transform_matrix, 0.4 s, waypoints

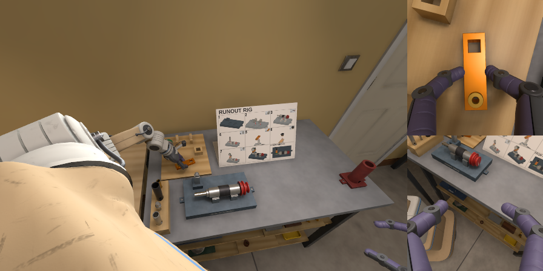R 455 -116 1107, 0 80 -60, 100 0 0, 71, tips 0 -45 146, 0 44 146. L 371 537 848, 45 -13 -88, -29 -96 0, 24, tips 0 20 146, 0 -20 146. Base. Head 47 43. Camera 72 63 1553, 50 54 -68, 74 -68 0
right matrix: 0.006 1.000 0.001 0.455 0.601 -0.005 0.799 -0.116 0.799 -0.004 -0.601 1.107; gripper: 0.071; thumb: 0.000 -0.045 0.146; index: 0.000 0.044 0.146
left matrix: 0.846 -0.287 0.449 0.371 -0.255 -0.958 -0.131 0.537 0.467 -0.003 -0.884 0.848; gripper: 0.024; thumb: 0.000 0.020 0.146; index: 0.000 -0.020 0.146
base: 0.000 0.000 0.000
head: 0.828 0.745

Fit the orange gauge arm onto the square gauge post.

right matrix: 0.006 1.000 0.001 0.455 0.601 -0.005 0.799 -0.116 0.799 -0.004 -0.601 1.106; index: 0.000 0.043 0.146
left matrix: 0.846 -0.287 0.449 0.369 -0.255 -0.958 -0.131 0.537 0.467 -0.003 -0.884 0.873; gripper: 0.009; thumb: 0.000 0.008 0.142; index: 0.000 0.000 0.138
